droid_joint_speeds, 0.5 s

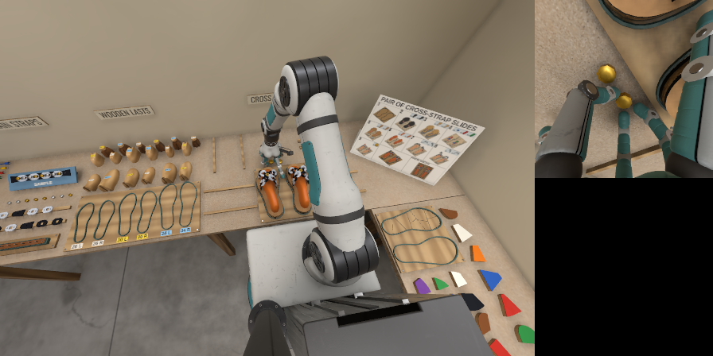R joints -8 49 102 0 29 -85, 580 75 14, 0 0 -100, -6 100 0, 30, tips 0 -23 146, 113 -37 129, 13 19 146, -13 18 146, -113 -37 129. Torso joints 773. Base. Camera 8 178 862, 49 -7 -87, -15 -99 0

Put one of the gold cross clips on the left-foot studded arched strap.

[0.01, -0.01, 0.01, 0.00, -0.01, -0.01, 0.87, 0.000, 0.001, 0.000, 0.000, 0.000, 0.000, 0.001, 0.000, 0.000, 0.005, -0.009, 0.000, 0.000, 0.000, 0.000, 0.000, 0.000, 0.000, 0.000]
